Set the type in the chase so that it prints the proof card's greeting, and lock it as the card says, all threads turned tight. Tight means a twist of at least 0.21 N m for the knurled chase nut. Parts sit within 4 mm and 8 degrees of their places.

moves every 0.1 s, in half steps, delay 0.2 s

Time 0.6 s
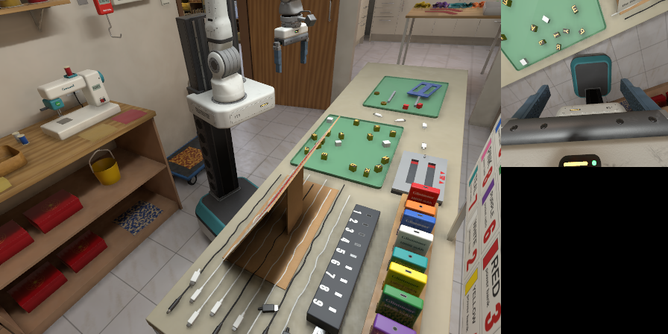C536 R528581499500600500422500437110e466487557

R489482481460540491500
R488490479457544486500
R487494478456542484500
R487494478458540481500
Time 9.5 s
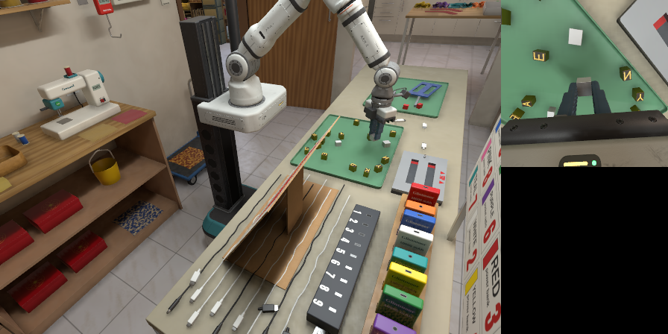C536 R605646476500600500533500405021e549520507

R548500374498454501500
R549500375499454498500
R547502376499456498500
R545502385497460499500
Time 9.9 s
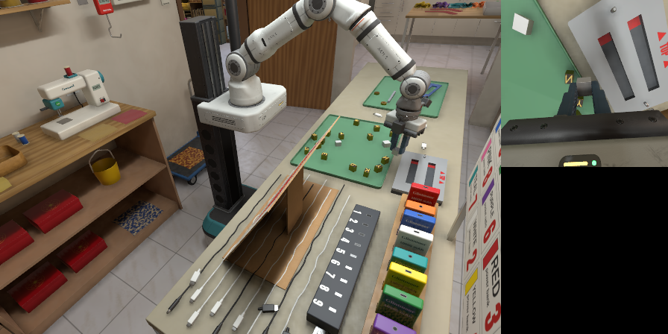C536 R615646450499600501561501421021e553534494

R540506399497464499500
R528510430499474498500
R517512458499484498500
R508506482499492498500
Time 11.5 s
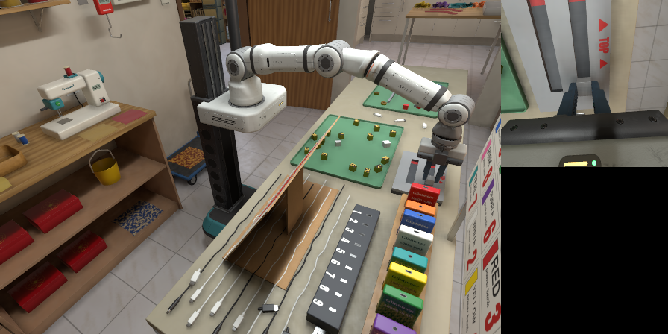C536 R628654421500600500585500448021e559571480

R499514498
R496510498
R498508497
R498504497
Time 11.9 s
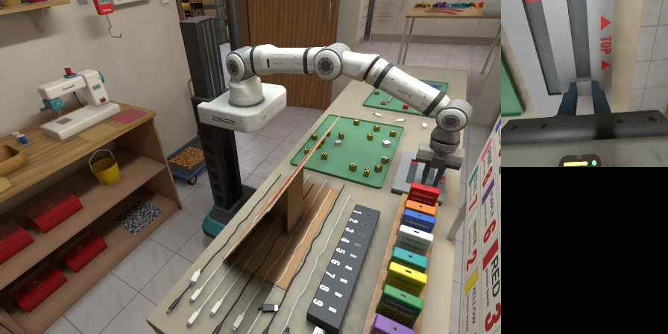C536 R627657421500600500585500448021e559573479

hold
hold
hold
hold
R500500500501500502513
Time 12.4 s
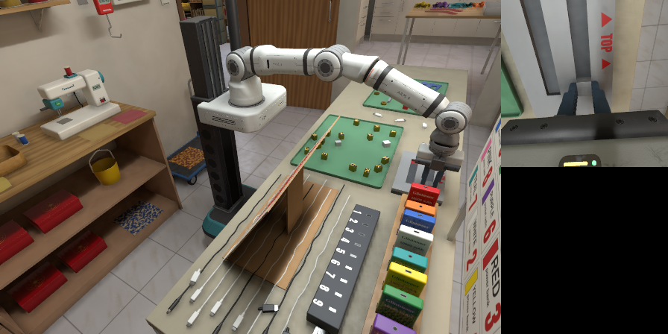C536 R627658420500600500585500448021e559574479

hold
hold
hold
R498496501
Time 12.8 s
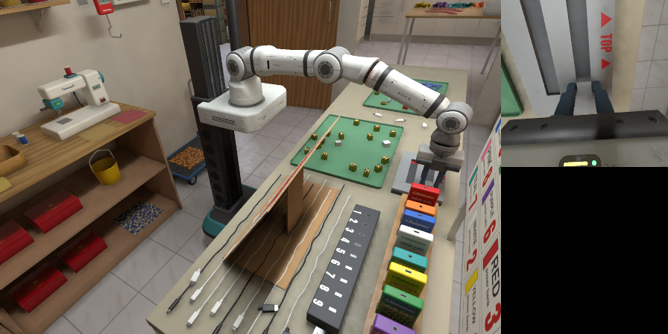C536 R627658420500600500585501448032e559576479

R499484505
R499470514
R500460547499496498500
R496462584500490500500
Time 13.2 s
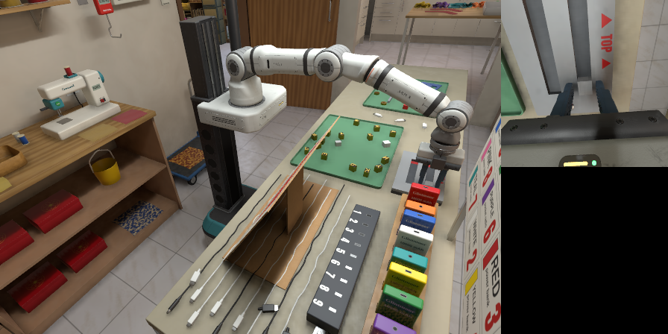C536 R627656421500600500585501448034e559574479

R494472615500486500500
R493488632500484500500
R492498640500482500500
R493500641501482502500
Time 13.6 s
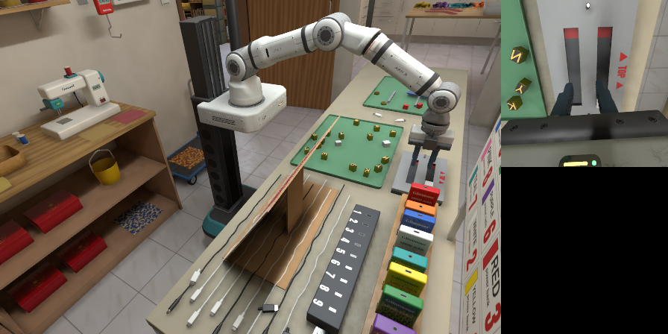C536 R626650439500600500589500454034e559553487

R492500640501482502500
R492500640501482502500
R492500640500480500500
R493500641502480499500
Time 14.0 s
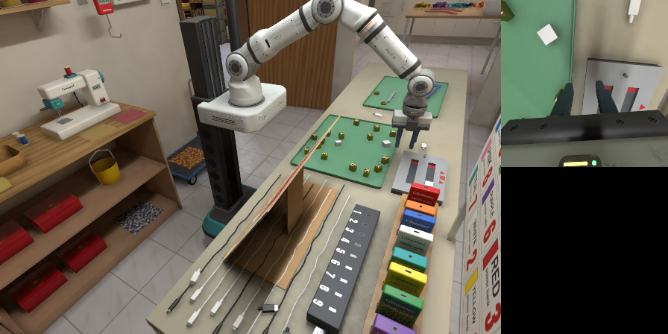C536 R624650467500600500594500466034e559536501

R493500641503482501500
R494502639501482502500
R495506629501484502500
R495512612500486500500
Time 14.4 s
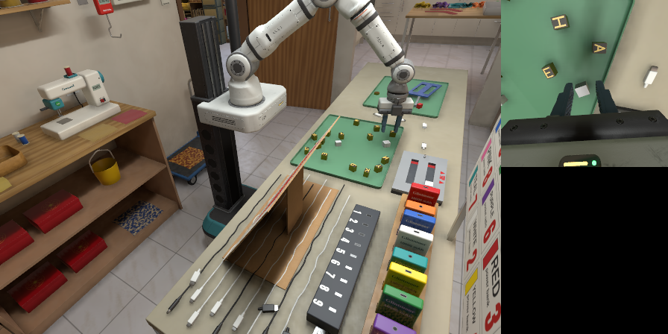C536 R623650496500600500598500479034e560527516

R496518579502490499500
R499520545502492499500
R500514516
R499506503
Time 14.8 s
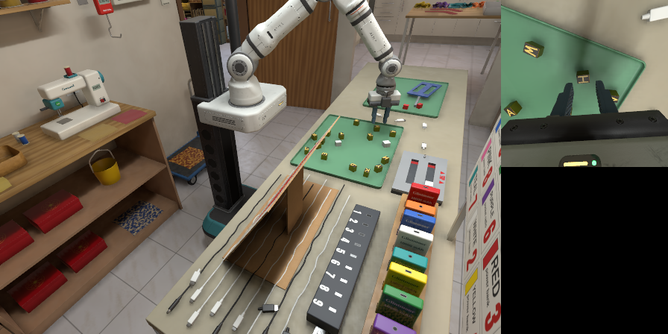C536 R621652516500600499599500488034e561524528

hold
hold
R500510500
R498522501
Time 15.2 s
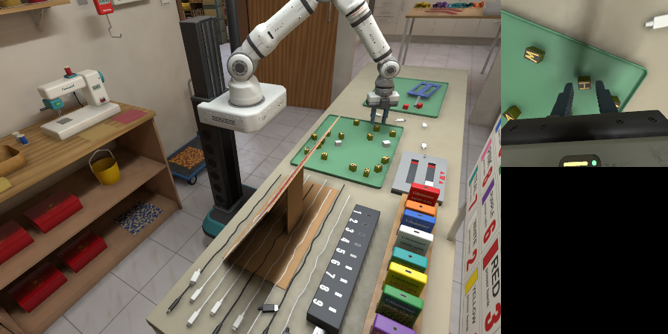C536 R621654517500600500599500489034e562524529

R498528501
R498524501
R500516500
hold
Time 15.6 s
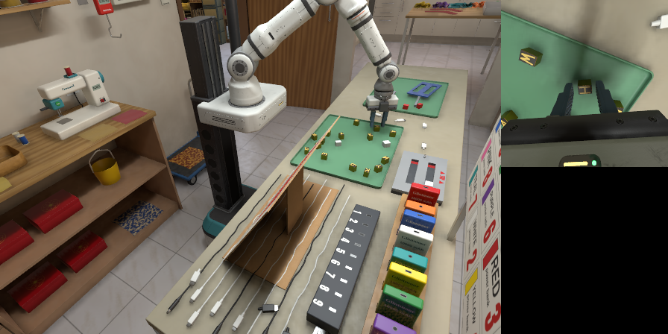C536 R621658518500600500599500489034e563526529

hold
R498498501500500500482
hold
R500500500
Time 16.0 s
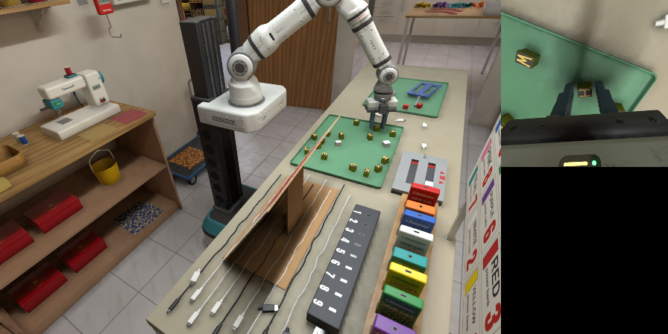C536 R621660518500600500599500489034e564528529

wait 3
R500500500500500500494
hold
hold
R499486498
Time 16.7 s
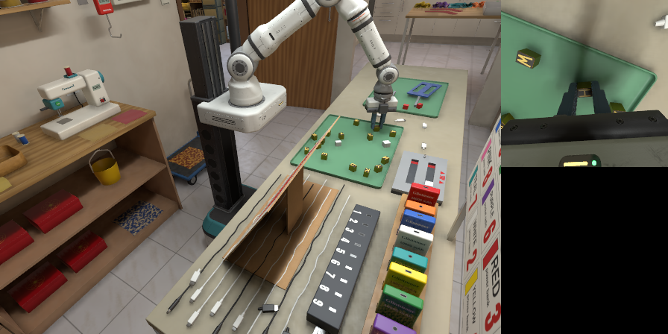C536 R621659518500600500599500489022e564528529

R500468493
R502446468500504500500
R505436439500510500500
R510450403500514500500
R511476377501516502500
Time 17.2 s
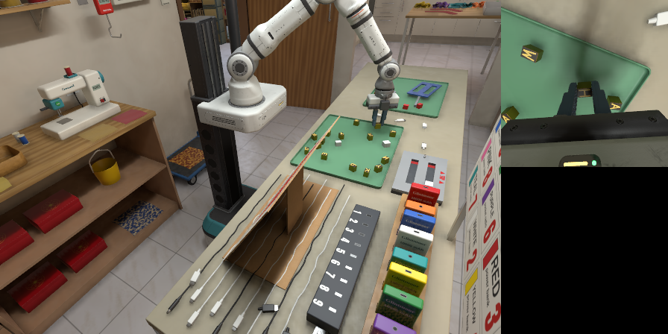C536 R621654515500600500599500488021e562525528

R512494365501518502500
R513498362498520501500
R512498365497518499500
R511498366497518499500
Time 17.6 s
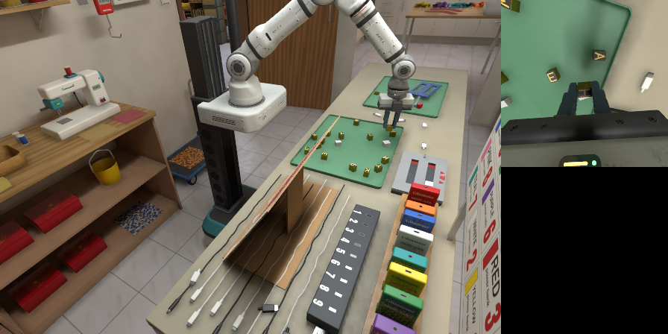C536 R624647492499600501597501477021e559526516

R511500363500518500500
R511500363500518500500
R512500365499518498500
R512500367497518499500
